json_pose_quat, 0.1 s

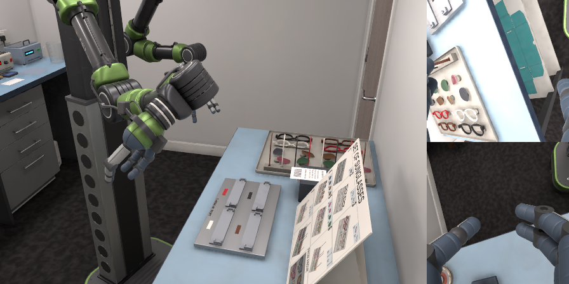R 520 -501 1243, -50 -22 -84, -7 97 -22, 38, tips 0 -28 145, 12 27 147, -12 27 147. L 236 190 1068, 51 -16 -84, -82 20 -54, 126, tips 0 75 145, 12 -74 147, -12 -74 147. Base. Camera 1069 -965 1652, -51 74 -44, 83 56 -2
{"right": {"position": [0.520, -0.501, 1.243], "rotation": [0.261, 0.003, -0.958, 0.115], "gripper": 0.038, "thumb": [0.000, -0.028, 0.145], "index": [0.012, 0.027, 0.147], "middle": [-0.012, 0.027, 0.147]}, "left": {"position": [0.236, 0.190, 1.068], "rotation": [0.159, -0.589, 0.758, -0.229], "gripper": 0.126, "thumb": [0.000, 0.075, 0.145], "index": [0.012, -0.074, 0.147], "middle": [-0.012, -0.074, 0.147]}, "base": [0.000, 0.000, 0.000]}

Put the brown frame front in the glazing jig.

{"right": {"rotation": [0.262, 0.003, -0.958, 0.117]}, "left": {"rotation": [0.158, -0.590, 0.758, -0.230]}, "base": [0.002, 0.014, 0.039]}
